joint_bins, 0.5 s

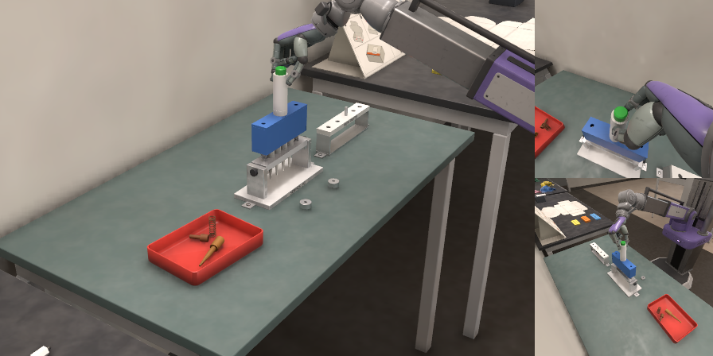R joints -10 111 195 21 -71 14, 770 229 265, -6 47 -88, 99 11 -1, 9, tips 15 26 122, 15 67 123, 7 32 70, -8 28 64, -17 31 56. Torso joints 459. Base. Camera -222 1408 824, 58 -67 -47, -75 -66 0

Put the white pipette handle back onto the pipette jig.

128 126 127 130 130 127 0 128 128 128 128 128 128 128 128 128 128 128 128 128 128 128 128 128 128 128
